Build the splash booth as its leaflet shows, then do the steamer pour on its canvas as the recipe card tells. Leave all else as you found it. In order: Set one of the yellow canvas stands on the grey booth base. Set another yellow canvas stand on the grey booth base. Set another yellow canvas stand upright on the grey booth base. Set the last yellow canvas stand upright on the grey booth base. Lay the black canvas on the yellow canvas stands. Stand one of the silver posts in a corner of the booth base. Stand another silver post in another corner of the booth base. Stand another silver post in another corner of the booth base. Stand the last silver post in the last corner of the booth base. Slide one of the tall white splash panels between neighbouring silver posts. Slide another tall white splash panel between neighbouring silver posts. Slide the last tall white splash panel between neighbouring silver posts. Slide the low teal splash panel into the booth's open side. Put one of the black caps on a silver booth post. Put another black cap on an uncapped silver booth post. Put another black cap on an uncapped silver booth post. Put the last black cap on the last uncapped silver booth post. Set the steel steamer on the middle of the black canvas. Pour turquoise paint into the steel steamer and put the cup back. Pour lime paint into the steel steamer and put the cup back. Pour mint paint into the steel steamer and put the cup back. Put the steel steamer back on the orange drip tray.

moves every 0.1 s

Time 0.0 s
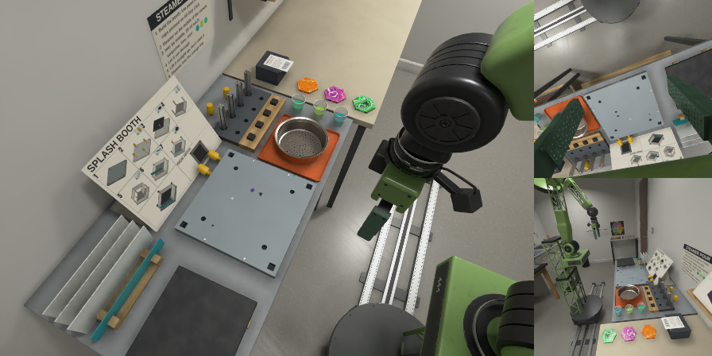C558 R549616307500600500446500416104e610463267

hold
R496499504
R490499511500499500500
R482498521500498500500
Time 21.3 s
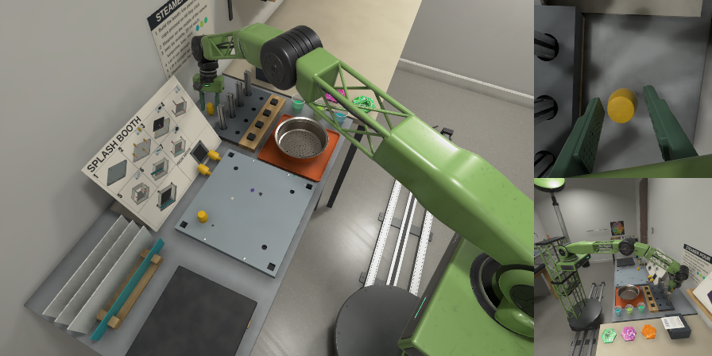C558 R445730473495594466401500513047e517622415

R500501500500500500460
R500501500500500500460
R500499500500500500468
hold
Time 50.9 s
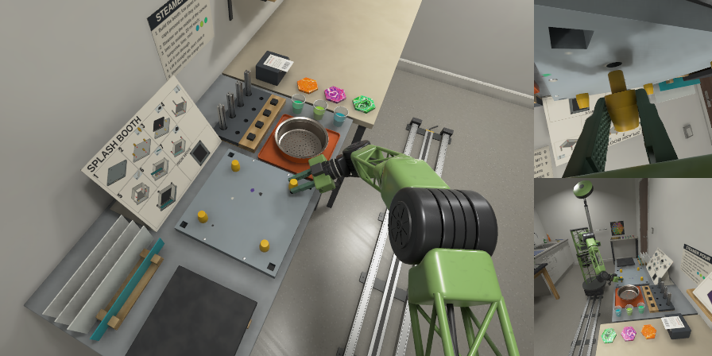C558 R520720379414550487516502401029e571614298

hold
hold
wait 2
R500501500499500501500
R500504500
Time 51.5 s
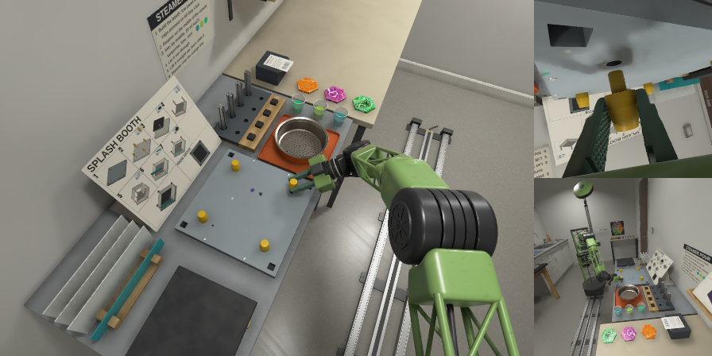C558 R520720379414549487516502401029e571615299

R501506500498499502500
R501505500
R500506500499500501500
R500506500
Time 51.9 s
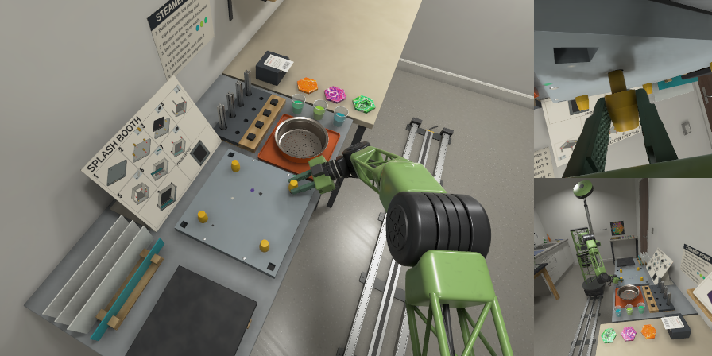C558 R520722379413547485517500401029e571619299

R500506500
R500506500
R500506500
R500506500
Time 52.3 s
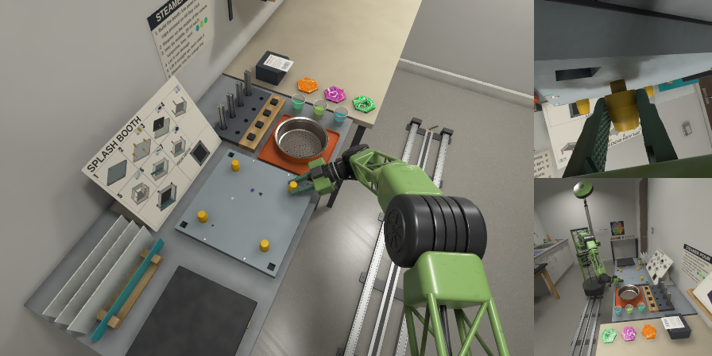C558 R520725379413547486516500401029e571621299

R500506500
R500506500
R500505500
hold
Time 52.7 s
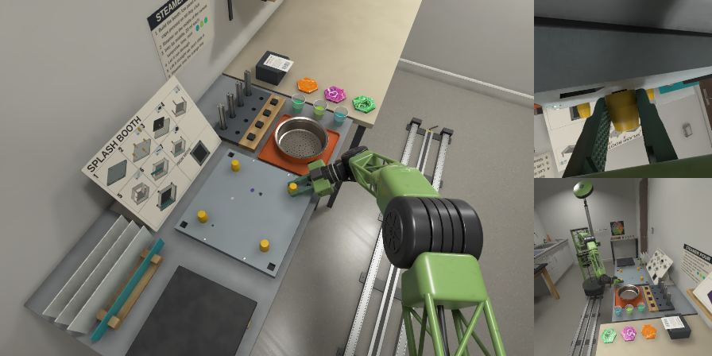C558 R520727379413547486516500401029e571623299

hold
hold
R500500500500500500513
hold
hold
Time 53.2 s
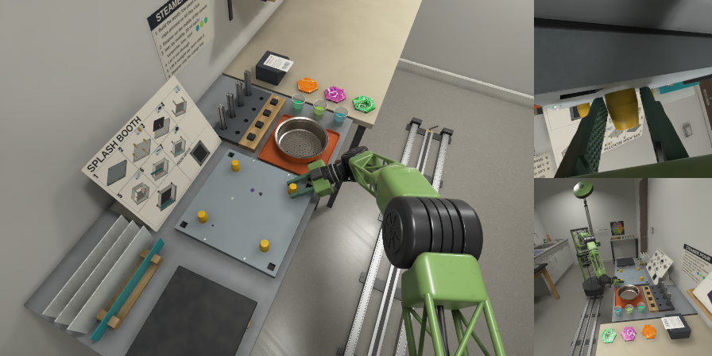C558 R520727379413547486516500401042e571623299

hold
hold
hold
R505492501
R510482502
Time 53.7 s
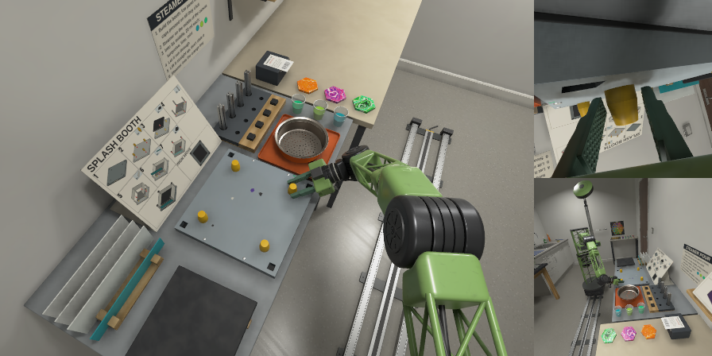C558 R522725379413547486516500401042e572622299

R513468502
R511458501
R505446497499500501500
R499441490496501501500
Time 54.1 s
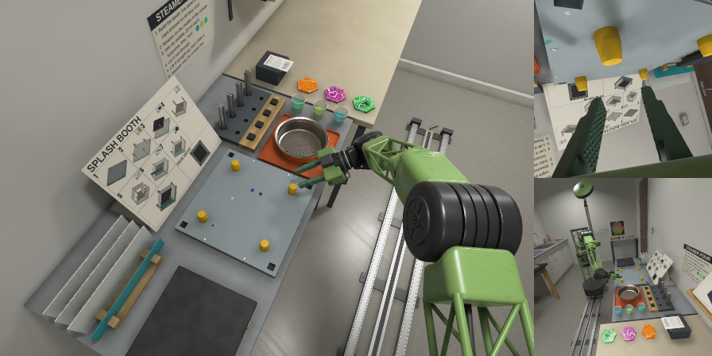C558 R525705379413546486516499401042e574608297

R491450472490505503500
R484465454484509506500
R481481443480511508500
R480491439478511509493
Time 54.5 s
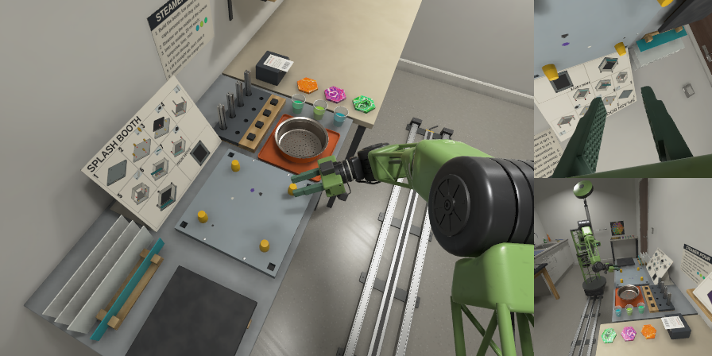C558 R518692359407535489503476403042e573584292

R480496437477511509500
R480497437477511509500
R481497438477511508500
R481498439477511508500
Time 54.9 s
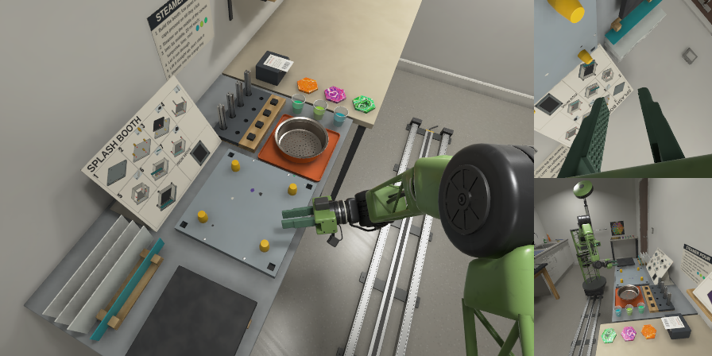C558 R510691333402520497492446416035e570573288

R481499439477511509500
R481501439478511509494
R481507439478510509500
R481512440478510509489
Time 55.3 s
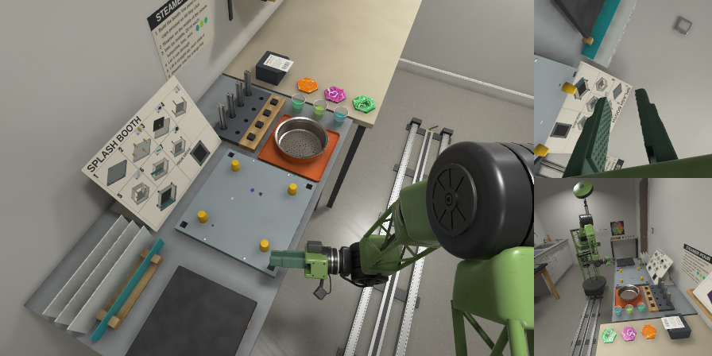C558 R501692307401508509488421440027e565571287

R482519443478511508500
R483524445479510508500
R485531447481510508500
R485536451482509507500
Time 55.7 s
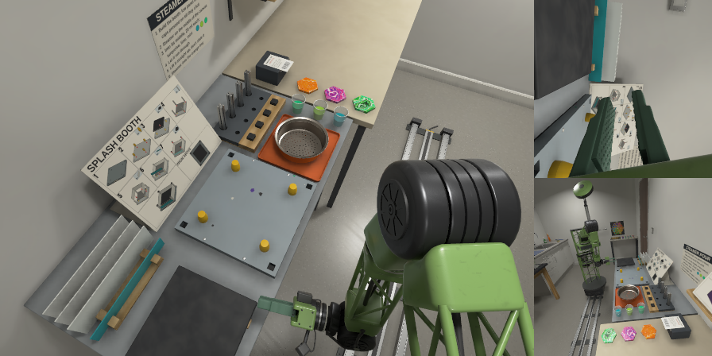C558 R495701286403502522490407465022e556586293

R486540454483509507500
R487543456484508507500
R488543460485507506500
R490537465487506505500
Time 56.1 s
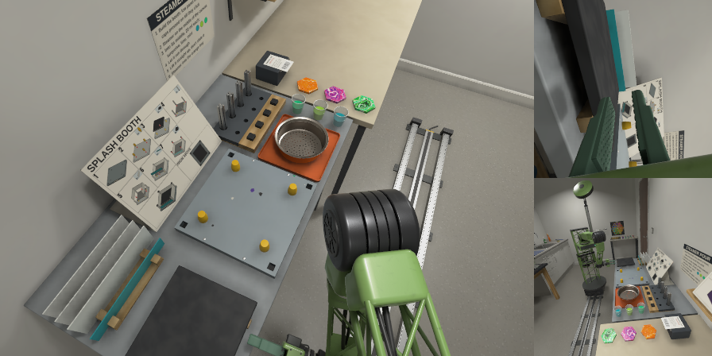C558 R489718268406499534497401489022e543616298

R493527474490505503500
R495518483494503502500
R497509492497502501500
hold
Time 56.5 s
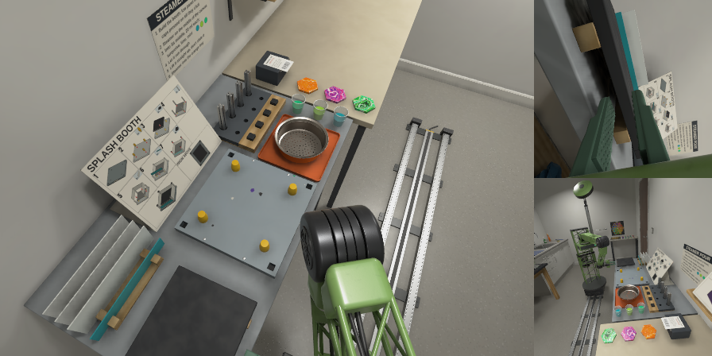C558 R487727260408500540500400500022e534631298

hold
hold
hold
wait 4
R493500503
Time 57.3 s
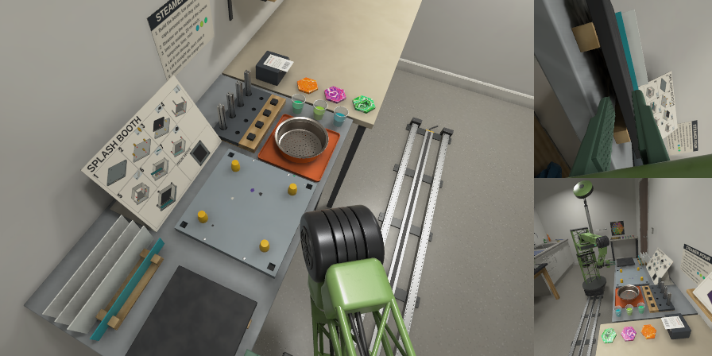C558 R487727260408500540500400500022e534631298

R486500506
R482500508
R481500508
R482500507500500500500
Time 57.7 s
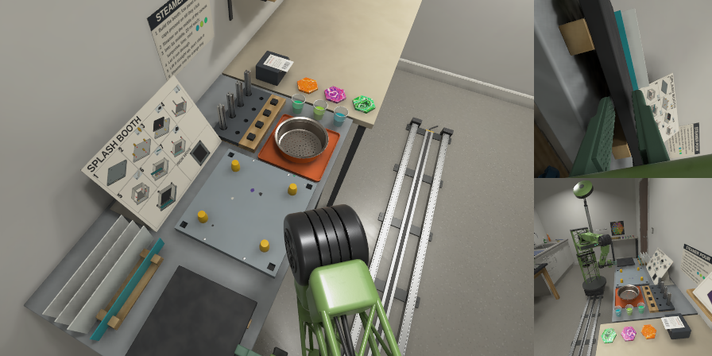C558 R480727263408500539500400499022e525628296

R485500506
R492500504
hold
hold
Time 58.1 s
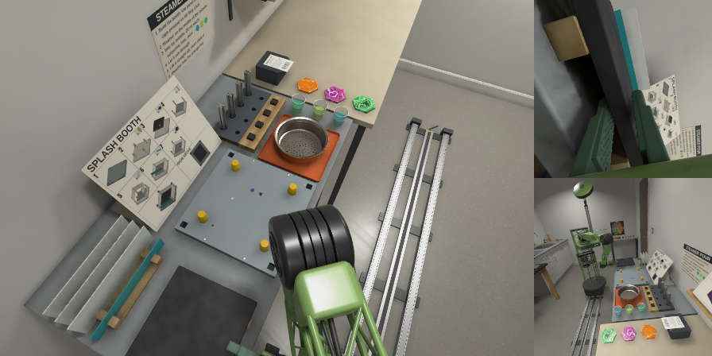C558 R476727265408500539500400499022e520626294

R500500500500500500478
hold
hold
hold
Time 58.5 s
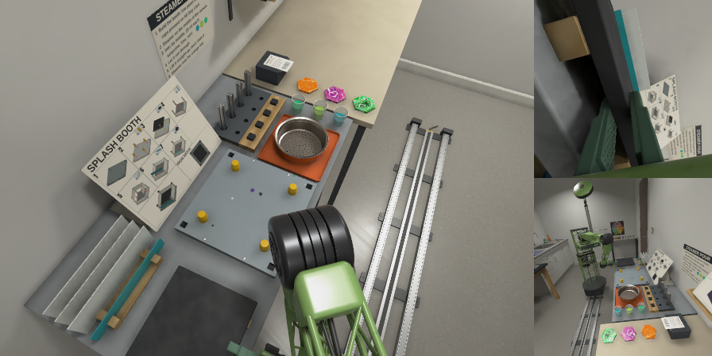C558 R476727265408500539500400500017e520626294

hold
hold
hold
hold
R500491500
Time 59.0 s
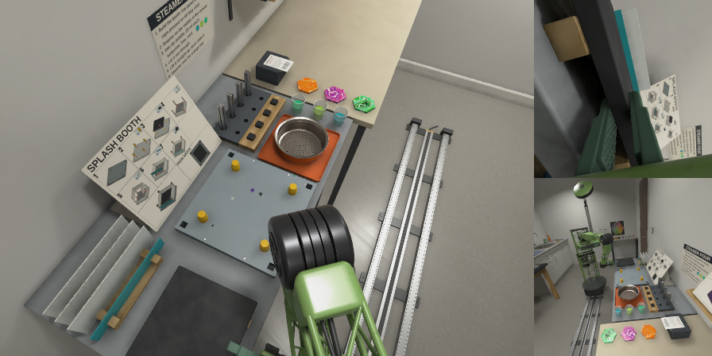C558 R476727265408500539500400500016e520626294

R500482500
R500475500
R501474502
R504476512501500502500
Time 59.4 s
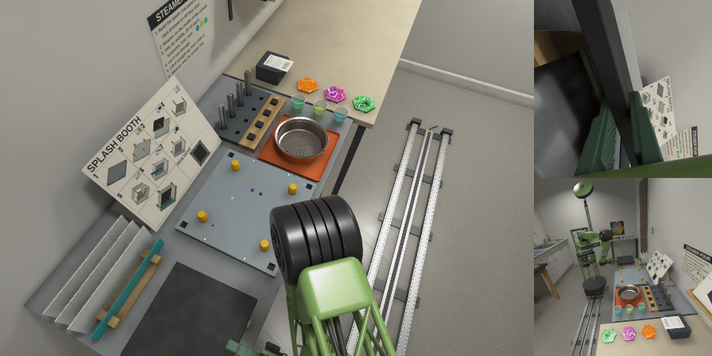C558 R476717265408501539499400500016e520616294

R508481524
R512486537
R515488545501501501500
R517490548
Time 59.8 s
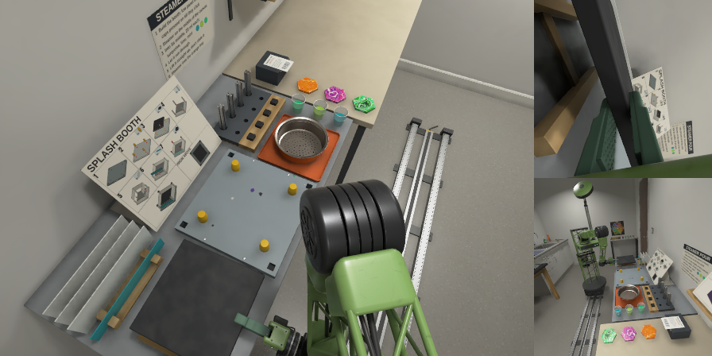C558 R482711282408499539500400499016e531604294

R517493550
R517495550500501501500
R517495550
R517496549
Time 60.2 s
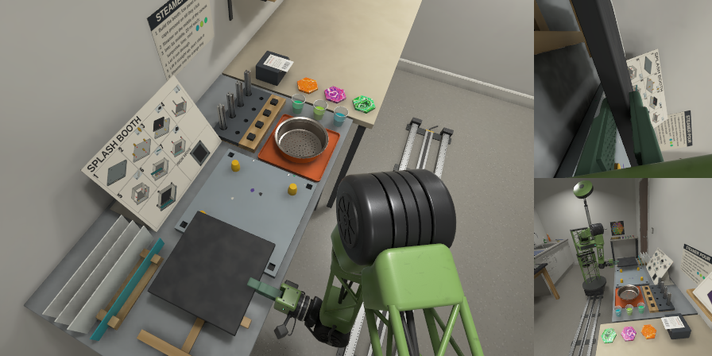C558 R489709303408499540500400499016e544596294

R517498549
R517499550500502501500
R517499550
R517499550
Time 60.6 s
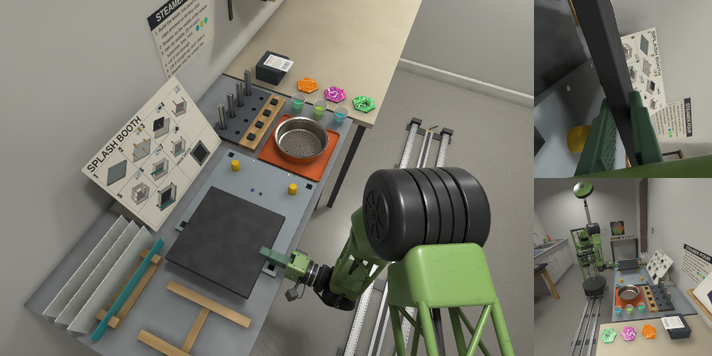C558 R496709324409499541501400500016e553594295

R517500550
R517501550
R516503549501502500500
R515505546
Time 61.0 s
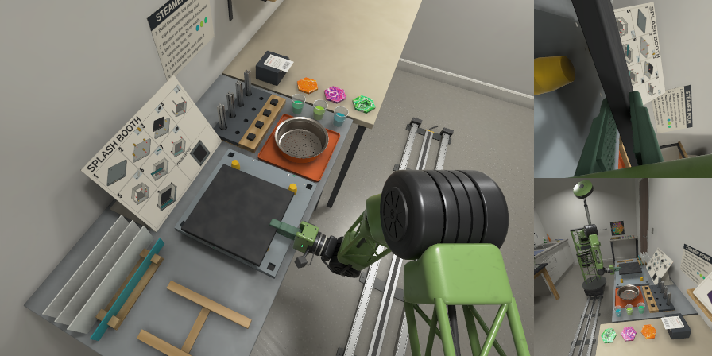C558 R503710343409500541500400500016e561596295

R514506541
R512506532
R507505521
R502503510
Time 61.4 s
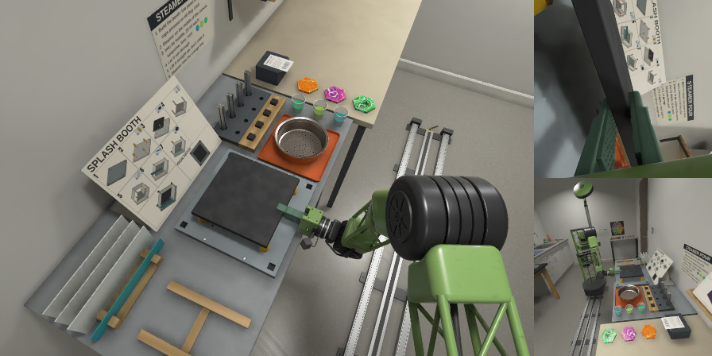C558 R508712357409500542500400499016e565602297

hold
hold
hold
hold
R500500500500500502500
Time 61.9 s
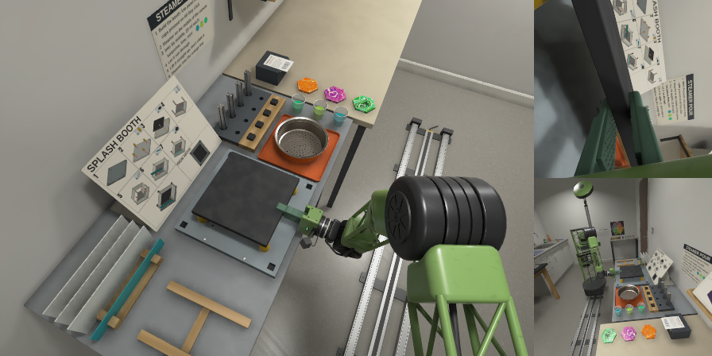C558 R508713358409500542500400499016e565602297

R501502499
R502507499
R502510499
R501510500
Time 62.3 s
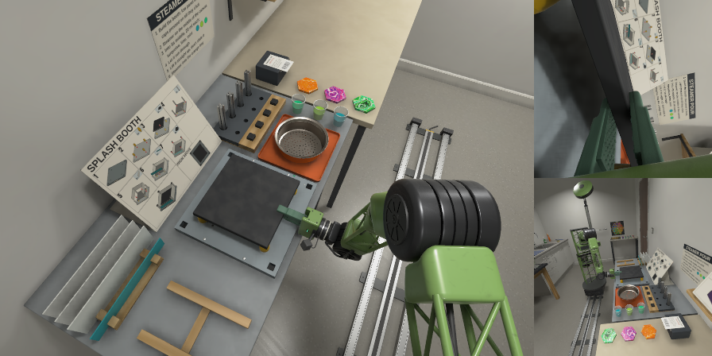C558 R508716358409499542501400500016e565605297

R501506500
hold
R500500500
hold
hold
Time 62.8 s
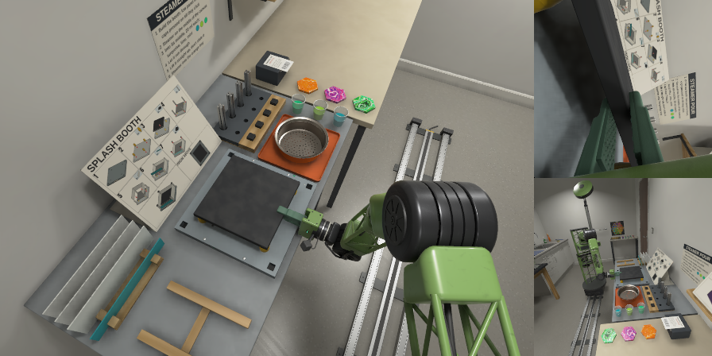C558 R509717358409499542501400499016e565607298

R500501500500500500510
hold
hold
R500500500
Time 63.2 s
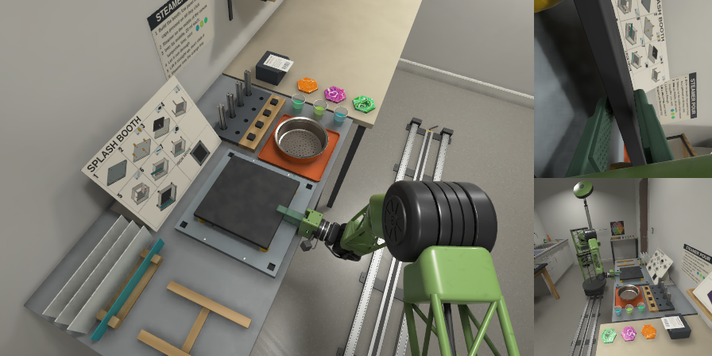C558 R509717358409499542500400499026e565607298

hold
hold
hold
R508500496
R518500492
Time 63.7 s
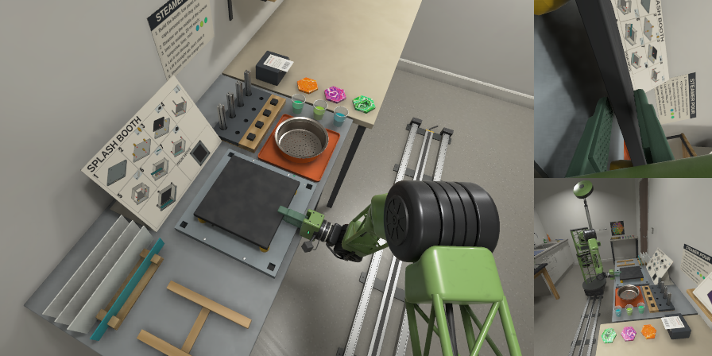C558 R511717356409499542501400499026e566607298

R530499487
R534499485499500498500
R532495492496499490500
R525489501493498481500
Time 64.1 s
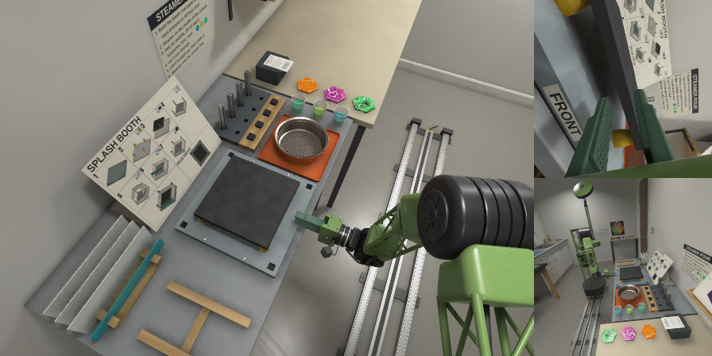C558 R524716352410509542491400503026e577601296

R518484507491497475500
R514484511490497472500
R513483512489497470500
R513482512489497470512
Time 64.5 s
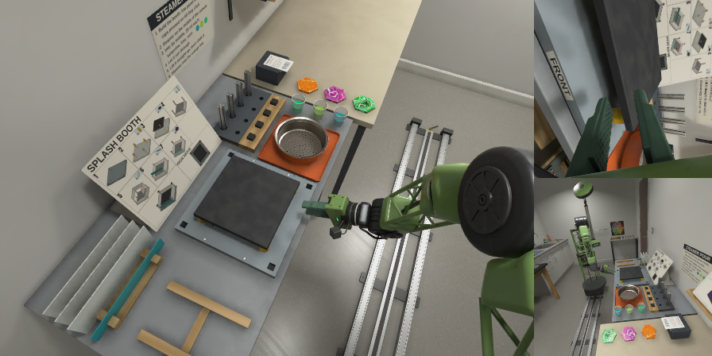C558 R530709356420550534453413516027e578575288

R513483511490498472500
R514485511491498475500
R513486509492498478500
R511487509493498480500
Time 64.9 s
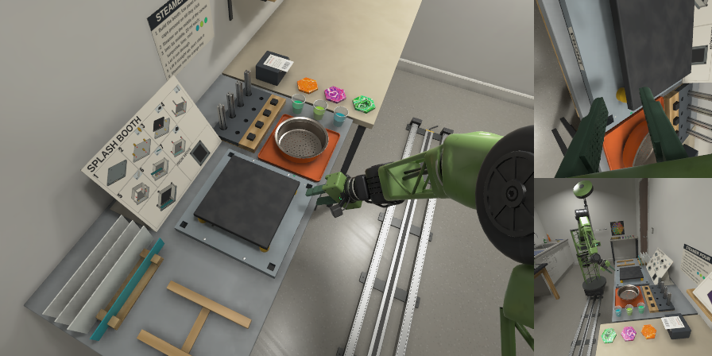C558 R536703360439575524429434524038e571559282

R509489507494499482500
R509489506494499483500
R509489506494499484500
R509489506494499484500
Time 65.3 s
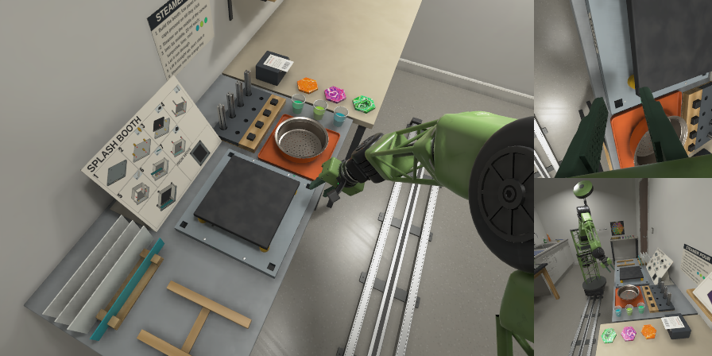C558 R540698363459590516414456527038e565553279

R509488506494498484500
R509488506494498484500
R510488506493499482500
R512487505492499481500
